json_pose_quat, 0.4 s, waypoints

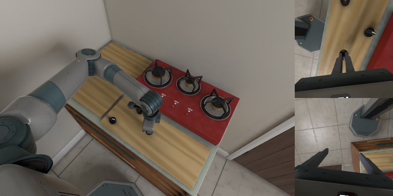R 360 -357 297, -1 0 -100, 0 100 0, 128. L 470 175 65, 0 0 -100, 76 65 0, 11. Base. Camera 256 -64 827, 36 43 -83, 77 -64 0
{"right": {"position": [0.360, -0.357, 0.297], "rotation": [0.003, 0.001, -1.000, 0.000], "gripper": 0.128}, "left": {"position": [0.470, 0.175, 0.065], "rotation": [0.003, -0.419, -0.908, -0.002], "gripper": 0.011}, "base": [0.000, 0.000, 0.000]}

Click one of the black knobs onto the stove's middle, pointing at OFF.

{"right": {"position": [0.361, -0.357, 0.296], "rotation": [0.003, 0.001, -1.000, 0.001]}, "left": {"position": [0.559, 0.184, 0.110], "rotation": [0.001, -0.141, -0.990, -0.003], "gripper": 0.000}}
